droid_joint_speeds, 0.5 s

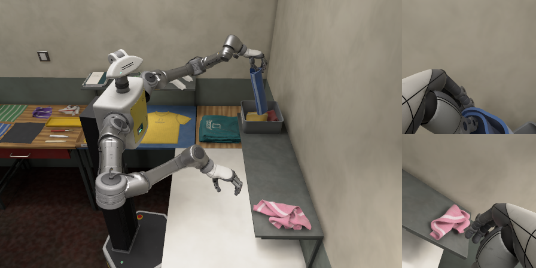R joints 57 88 -63 132 42 -59 75, 615 -336 496, 18 0 -98, 98 1 18, 59, tips 12 13 134, 24 88 136, 6 89 135, -11 89 131. L joints 58 67 -21 107 48 -85 45, 721 410 704, 35 5 -94, -93 -14 -35, 1, tips 18 -45 132, 24 -62 136, 6 -62 136, -11 -55 132. Torso joints 943. Base. Camera 649 -1256 1485, -13 79 -61, 99 16 0

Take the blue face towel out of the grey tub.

[0.00, 0.00, 0.00, 0.00, 0.00, 0.00, 0.00, 0.43, 0.000, 0.000, 0.000, 0.000, 0.000, 0.000, 0.000, 0.000, 0.000, 0.000, 0.000, 0.000, -0.02, -0.02, 0.02, 0.28, 0.00, -0.13, 0.15, 1.00, 0.000, -0.001, 0.000, 0.000, 0.000, 0.000, 0.000, 0.000, 0.000, 0.000, 0.000, 0.000, 0.000, 0.000, 0.000, 0.000]
